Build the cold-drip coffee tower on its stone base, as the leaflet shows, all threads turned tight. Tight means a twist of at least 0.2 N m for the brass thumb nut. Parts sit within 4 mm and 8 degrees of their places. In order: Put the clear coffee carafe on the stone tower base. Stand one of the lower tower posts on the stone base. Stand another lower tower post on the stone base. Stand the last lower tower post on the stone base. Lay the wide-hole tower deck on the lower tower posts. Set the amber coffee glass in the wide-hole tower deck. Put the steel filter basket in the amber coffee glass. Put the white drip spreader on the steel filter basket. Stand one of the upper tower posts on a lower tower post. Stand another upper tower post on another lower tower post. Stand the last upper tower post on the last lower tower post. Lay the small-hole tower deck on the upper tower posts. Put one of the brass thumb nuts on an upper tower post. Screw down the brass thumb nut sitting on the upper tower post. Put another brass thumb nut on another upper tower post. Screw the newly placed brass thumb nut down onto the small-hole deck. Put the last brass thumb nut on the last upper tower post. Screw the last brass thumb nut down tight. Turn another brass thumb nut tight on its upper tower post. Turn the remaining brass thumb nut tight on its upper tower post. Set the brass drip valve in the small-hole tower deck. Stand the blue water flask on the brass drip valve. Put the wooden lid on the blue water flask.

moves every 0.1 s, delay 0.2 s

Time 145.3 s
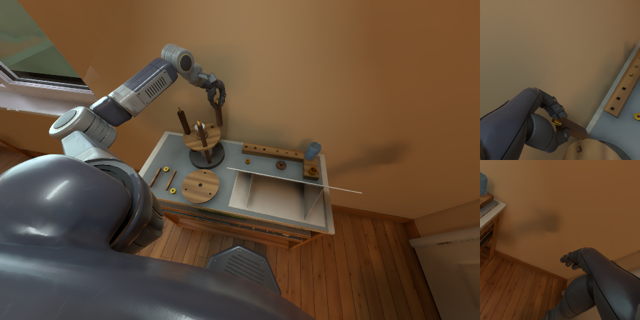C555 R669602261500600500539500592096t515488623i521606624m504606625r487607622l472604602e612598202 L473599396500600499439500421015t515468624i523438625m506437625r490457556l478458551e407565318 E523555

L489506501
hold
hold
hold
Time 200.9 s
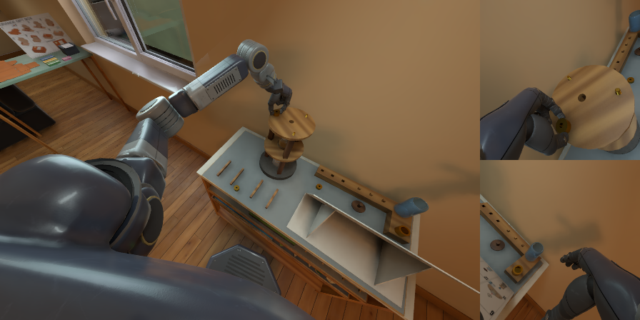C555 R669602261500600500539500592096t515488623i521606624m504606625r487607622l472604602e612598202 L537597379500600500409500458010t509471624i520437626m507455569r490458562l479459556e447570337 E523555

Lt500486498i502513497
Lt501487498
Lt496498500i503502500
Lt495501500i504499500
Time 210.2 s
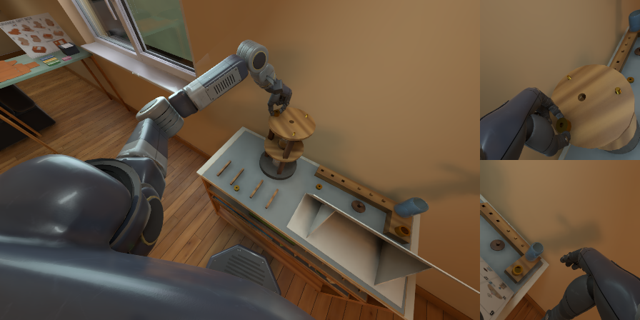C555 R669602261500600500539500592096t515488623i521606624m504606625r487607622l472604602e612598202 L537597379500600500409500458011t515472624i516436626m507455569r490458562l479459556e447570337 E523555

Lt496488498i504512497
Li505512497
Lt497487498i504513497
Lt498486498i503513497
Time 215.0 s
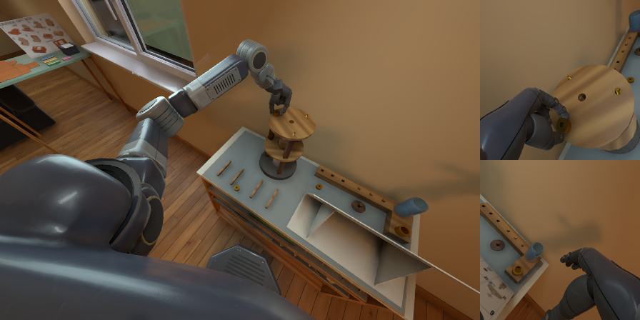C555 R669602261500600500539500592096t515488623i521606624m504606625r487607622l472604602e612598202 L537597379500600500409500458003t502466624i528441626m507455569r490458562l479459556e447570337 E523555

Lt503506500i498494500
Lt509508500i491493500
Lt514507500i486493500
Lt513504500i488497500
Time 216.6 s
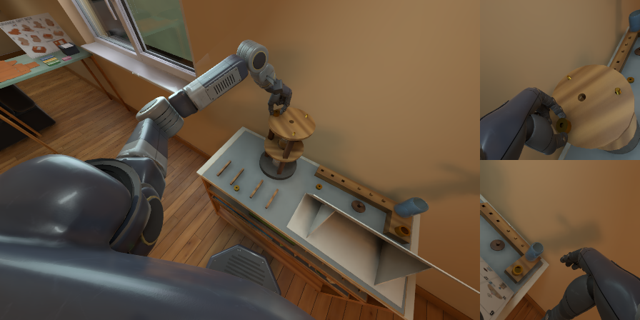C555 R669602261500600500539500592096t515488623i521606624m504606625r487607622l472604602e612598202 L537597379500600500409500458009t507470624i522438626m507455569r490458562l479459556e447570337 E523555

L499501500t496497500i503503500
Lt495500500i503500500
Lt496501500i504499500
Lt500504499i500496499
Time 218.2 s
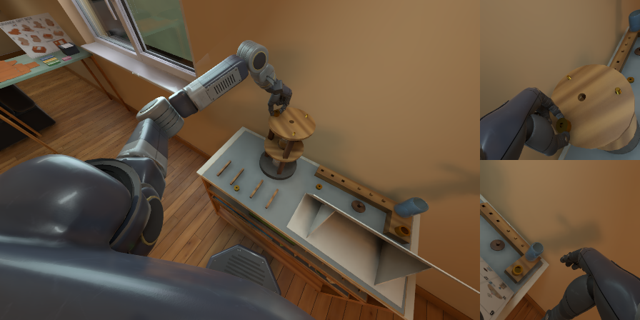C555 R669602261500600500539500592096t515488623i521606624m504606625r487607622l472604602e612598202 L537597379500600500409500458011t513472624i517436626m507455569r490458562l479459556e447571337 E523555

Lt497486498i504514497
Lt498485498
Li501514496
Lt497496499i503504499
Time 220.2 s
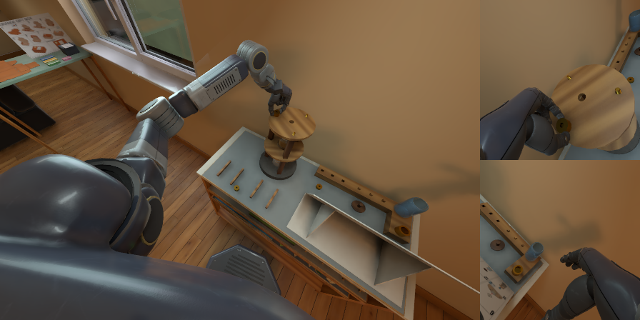C555 R669602261500600500539500592096t515488623i521606624m504606625r487607622l472604602e612598202 L537597379500600500409500458011t512472624i517436626m507455569r490458562l479459556e447571337 E523555

Lt497485498i503513497
Lt499485498i501514497
Lt501486498i499513496
Lt497498499i503502499
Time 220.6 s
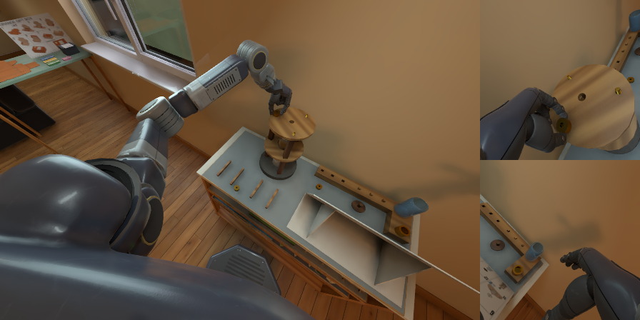C555 R669602261500600500539500592096t515488623i521606624m504606625r487607622l472604602e612598202 L537597379500600500409500458007t504469624i526439626m507455569r490458562l479459556e447570337 E523555

Lt495501499i504499499
Lt496502500
Lt501505500i499495500
Lt508507500i492493500
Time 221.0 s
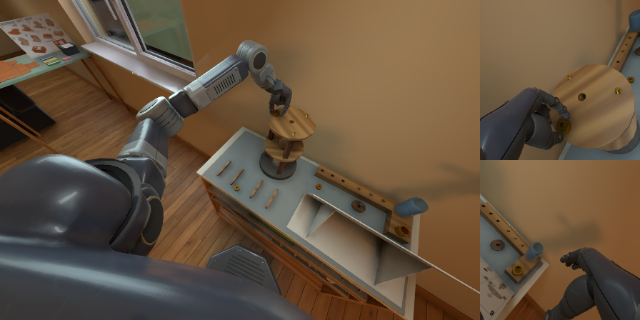C555 R669602261500600500539500592096t515488623i521606624m504606625r487607622l472604602e612598202 L537597379500600500409500458005t498468624i530440625m507455569r490458562l479459556e447571337 E523555

Lt514507500i487492500
Lt514506500i487495500
Lt509500500i492501500
Lt504492499i497509499
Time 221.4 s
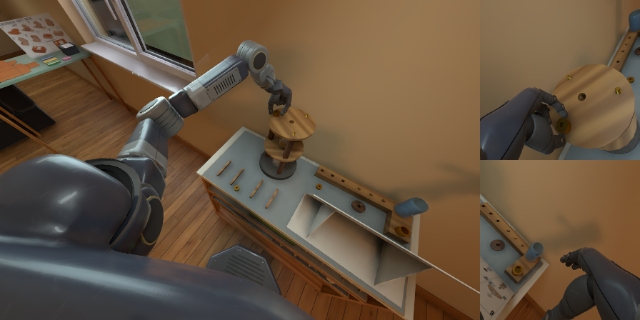C555 R669602261500600500539500592096t515488623i521606624m504606625r487607622l472604602e612598202 L537597379500600500409500458015t508474624i521433625m507455569r490458562l479459556e447571337 E523555

Lt502487498i501513498
Lt499488498i502512498
Li502511497
Lt498489498i503511497
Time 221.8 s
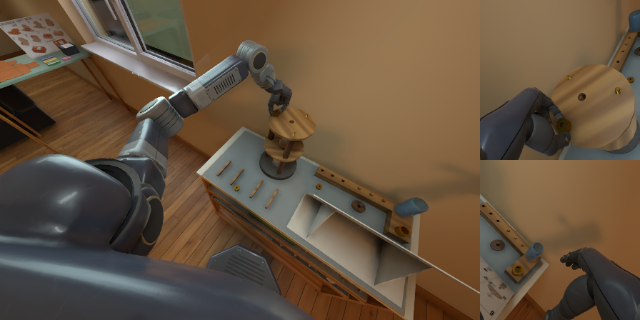C555 R669602261500600500539500592096t515488623i521606624m504606625r487607622l472604602e612598202 L537597379500600500409500458011t514472624i516436626m507455569r490458562l479459556e447571337 E523555

Lt497488497i504512496
Lt496487497i504512496
Lt496486497i504513496
Lt497486498i503513497
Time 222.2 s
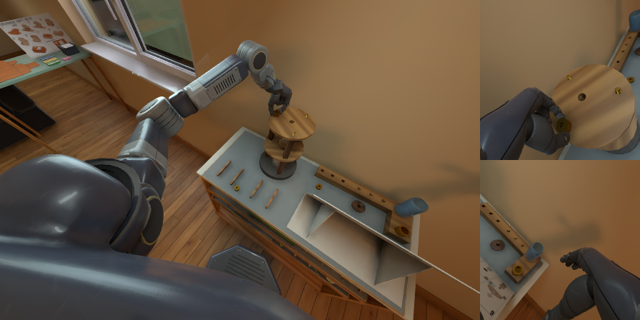C555 R669602261500600500539500592096t515488623i521606624m504606625r487607622l472604602e612598202 L537597379500600500409500458011t511472624i519437626m507455569r490458562l479459556e447571337 E523555

Lt498485498i502514497
Li500514497
Lt497496500i503504500
Lt496499500i504501500
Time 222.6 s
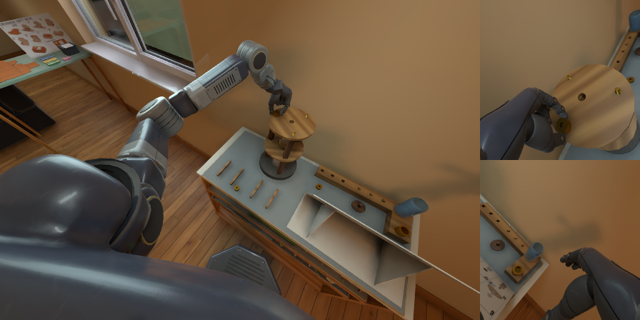C555 R669602261500600500539500592096t515488623i521606624m504606625r487607622l472604602e612598202 L537597379500600500409500458005t502468624i527440626m507455569r490458562l479459556e447570337 E523555

Lt496501500i504499499
Lt499503500i501496499
L498500499t505507500i495493500
Lt512508500i489492500
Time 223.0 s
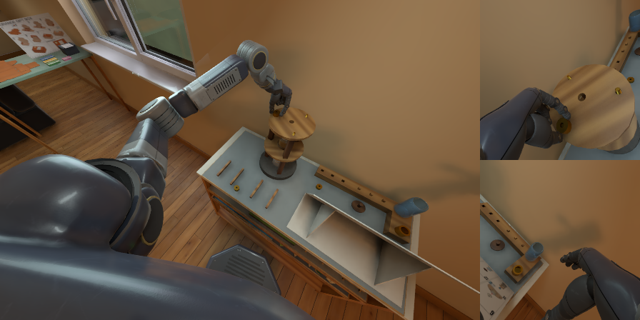C555 R669602261500600500539500592096t515488623i521606624m504606625r487607622l472604602e612598202 L537597379500600500409500458005t498468624i531441626m507455569r490458562l479459556e447571337 E523555

Lt514507500i486494500
Lt511502499i490499499
Lt506495499i495506499
Lt503489498i499511498
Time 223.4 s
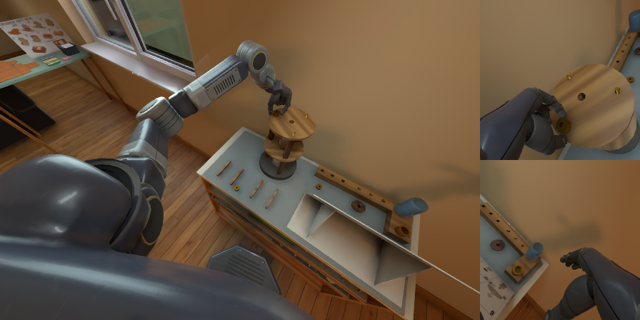C555 R669602261500600500539500592096t515488623i521606624m504606625r487607622l472604602e612598202 L537597379500600500409500458017t511475625i518432626m507455569r490458562l479459556e447571337 E523555

Lt502487498i501512498
Lt499489498i502512498
Lt498489497i503511497
Lt497489498i504512497
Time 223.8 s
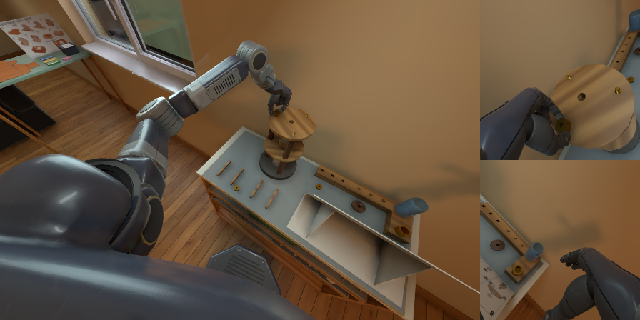C555 R669602261500600500539500592096t515488623i521606624m504606625r487607622l472604602e612598202 L537597379500600500409500458011t514472624i515436625m507455569r490458562l479459556e447571337 E523555

Lt496488497i504512496
Lt496487498i504512497
Lt497486498i504513497
Lt498485498i503514497
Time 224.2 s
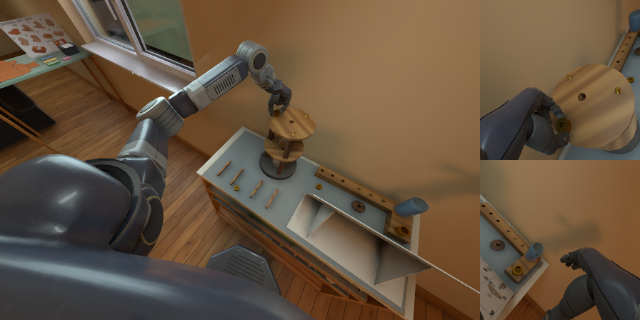C555 R669602261500600500539500592096t515488623i521606624m504606625r487607622l472604602e612598202 L537597379500600500409500458010t510471624i520437626m507455569r490458562l479459556e447571337 E523555

hold
Lt501486498i499513496
Lt496498499i503502499
Lt495501500i505499500
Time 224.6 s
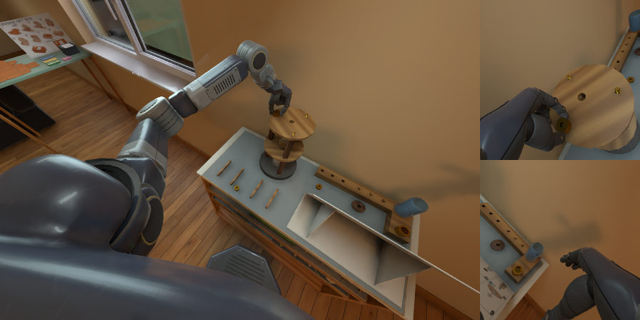C555 R669602261500600500539500592096t515488623i521606624m504606625r487607622l472604602e612598202 L537597379500600500409500458005t503468624i527440626m507455569r490458562l479459556e447571337 E523555

Lt497502500i503498500
Lt503506500i498495500
Lt510507500i491492500
Lt514508500i486492500
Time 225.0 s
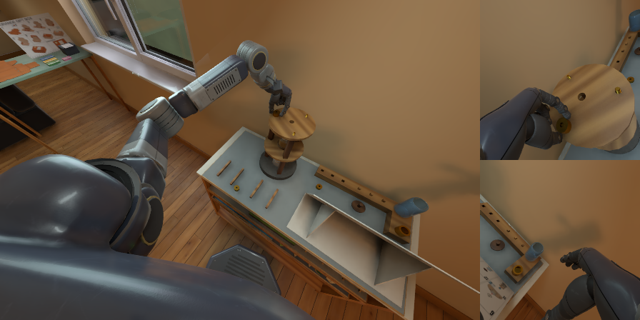C555 R669602261500600500539500592096t515488623i521606624m504606625r487607622l472604602e612598202 L537597379500600500409500458005t498468624i531440626m507455569r490458562l479459556e447571337 E523555

Lt512504500i488496500
Lt508498499i493503499
Lt504491498i498509498
Lt502487498i501513498
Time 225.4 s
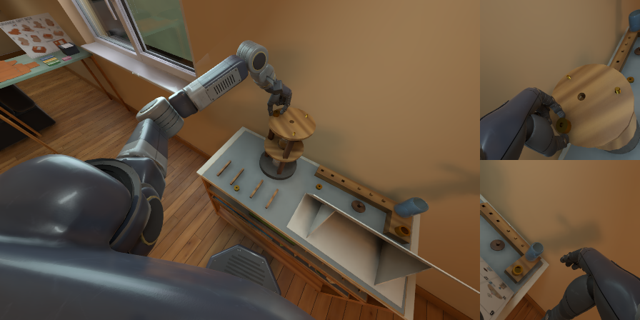C555 R669602261500600500539500592096t515488623i521606624m504606625r487607622l472604602e612598202 L537597379500600500409500458016t513475624i517433626m507455569r490458562l479459556e447571337 E523555

Lt499489498i502512498
Lt498489498
Lt497489498i503511497
Lt497488497i504512496
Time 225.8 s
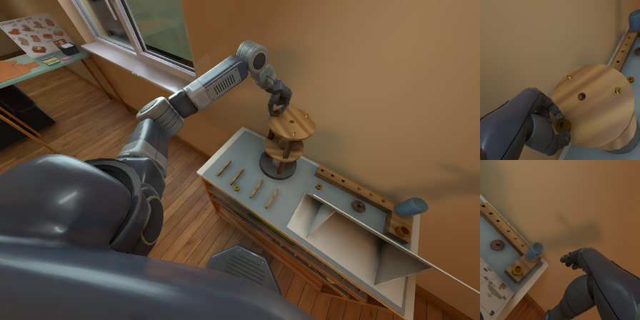C555 R669602261500600500539500592096t515488623i521606624m504606625r487607622l472604602e612598202 L537597379500600500409500458011t514472624i516436626m507455569r490458562l479459556e447571337 E523555

Lt496487497i504512496
Lt496486498i504513497
Lt497485498i503513497
Lt499485498i502514497
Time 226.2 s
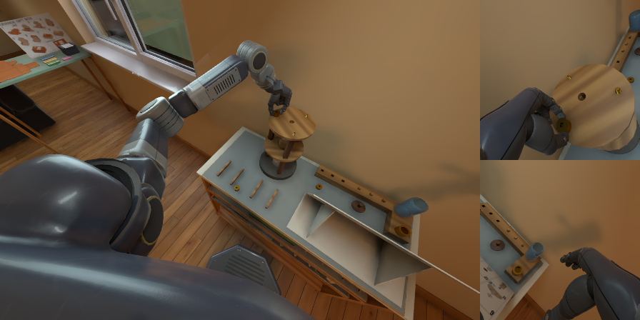C555 R669602261500600500539500592096t515488623i521606624m504606625r487607622l472604602e612598202 L537597379500600500409500458010t509471624i521437626m507455569r490458562l479459556e447571337 E523555

Li500514496
Lt497497499i503503499
Lt496500500i504500499
Lt496501500i504498500
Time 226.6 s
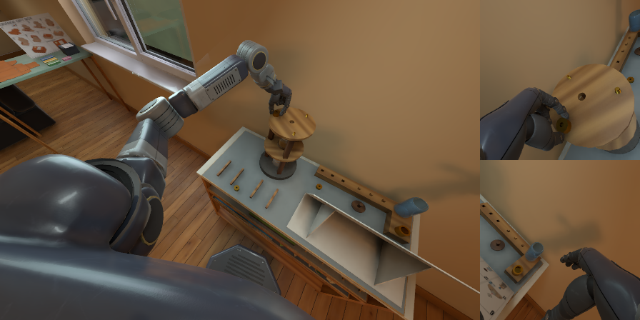C555 R669602261500600500539500592096t515488623i521606624m504606625r487607622l472604602e612598202 L537597379500600500409500458004t501467624i528441626m507455569r490458562l479459556e447571337 E523555

Lt500504500i500496500
Lt507507500i494493500
Lt513508500i488492500
Lt514507500i486494500
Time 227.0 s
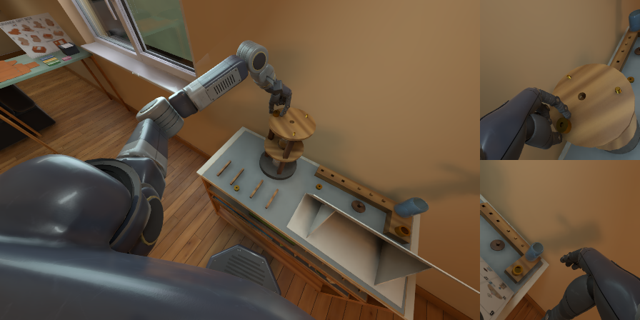C555 R669602261500600500539500592096t515488623i521606624m504606625r487607622l472604602e612598202 L537597379500600500409500458007t499469624i530439626m507455569r490458562l479459556e447571337 E523555

Lt510501500i491500500
Lt505494499i496507499
Lt502488498i500512498
Lt499488498i501513498
